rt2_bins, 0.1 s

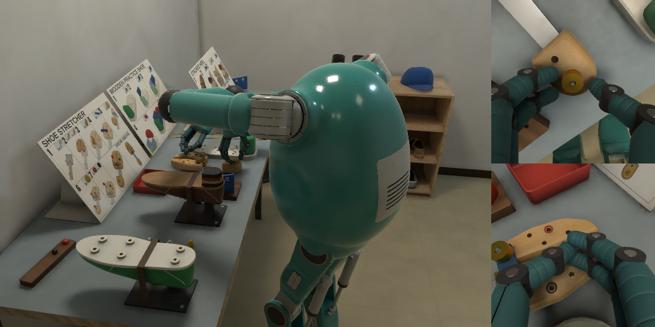R 572 60 52, -2 80 -60, 100 3 0, 0, tips 0 -5 145, 12 3 146, -12 3 145. L 388 -13 58, 0 0 -100, -26 -97 0, 29, tips 0 24 146, 12 -22 147, -12 -22 147. Base. Camera -641 1038 834, 60 -64 -48, -73 -68 0

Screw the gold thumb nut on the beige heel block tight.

0 128 128 128 128 128 128 255 128 128 128 128 128 128 128 128 128 128 128 133 128 128 128 199 128 128 128 128 128 128 128 128 128 128 128 128
